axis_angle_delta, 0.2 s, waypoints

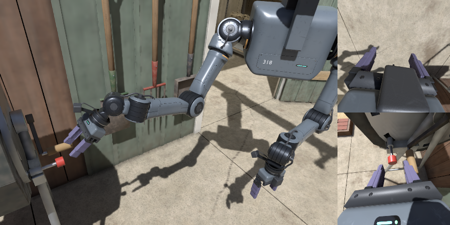R 563 -724 818, 45 -60 -66, -69 -70 17, 53. L 392 -15 585, 0 -2 -100, 58 -82 1, 94. Base. Camera 1106 -303 1389, -82 -14 -56, -20 98 4

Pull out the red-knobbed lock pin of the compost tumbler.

right position: 0.2 -0.2 -0.5
left position: 0.0 0.0 -0.1
base: 0.0 0.0 0.0
